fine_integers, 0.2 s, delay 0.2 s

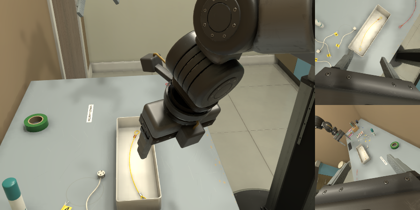R 500 -391 273, 37 81 -45, 76 -55 -36, 110. L 534 123 169, 2 -43 -90, -100 -5 0, 79. Camera 726 502 532, -35 -76 -55, -91 42 0
49980,-39119,27275,-20483,-7789,-9595,11000,53401,12256,16883,20242,-19331,4654,7907

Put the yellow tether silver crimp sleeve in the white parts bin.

50018,-39169,27243,-20491,-7785,-9594,11000,52587,13125,19086,20174,-19370,4504,7998
